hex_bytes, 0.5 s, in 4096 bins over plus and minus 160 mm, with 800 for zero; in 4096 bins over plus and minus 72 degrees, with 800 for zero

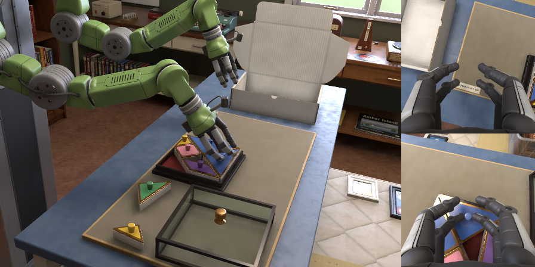R 103 542 946, 63 77 -6, -9 0 -100, 28, tips 18 -22 147, 18 22 147, -18 14 145, -18 -15 145. L 127 457 1284, 43 90 -6, -14 0 -99, 34, tips 18 25 146, 18 -25 147, -18 -25 147, -18 25 147. Base. Camera 620, 3 46 89, 100 -6 0

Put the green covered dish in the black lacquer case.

7D39266487BC7CF872B7B8007DC80080082280080087581080079F810800800800800800800BAE800800800800800800800800800800800800800800800
